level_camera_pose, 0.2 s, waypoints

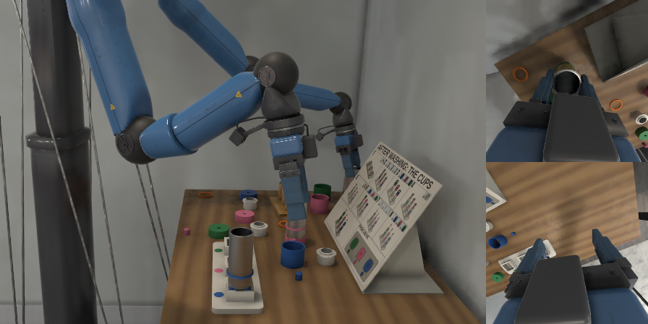R 106 295 804, 22 97 -11, -18 -7 -98, 94. L 374 447 1545, 25 96 -16, -53 0 -85, 51. Base. Camera 586, 1 27 96, 100 -3 0
R527574451522597489482493402094 L593612636525596484447500415051 B500500500

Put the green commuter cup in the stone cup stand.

L593609636525596484447500415040
